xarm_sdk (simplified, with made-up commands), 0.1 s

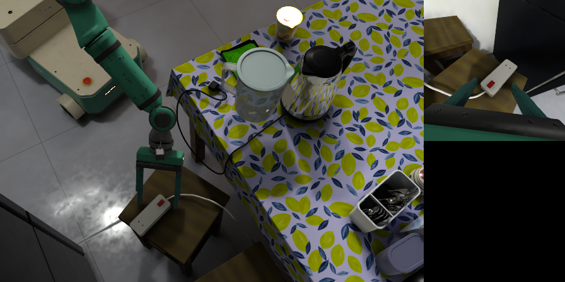R 735 -351 497, 36 -57 -74, -85 -53 0, 98. Camera 1053 -529 1622, -26 35 -90, 78 63 2
arm.set_servo_cartesian([735.1, -351.2, 496.6, 179.8, -42.5, -57.8])
arm.set_gripper_position(651)

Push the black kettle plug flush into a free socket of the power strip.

arm.set_servo_cartesian([735.0, -350.9, 496.3, 179.7, -42.5, -57.6])
arm.set_gripper_position(631)
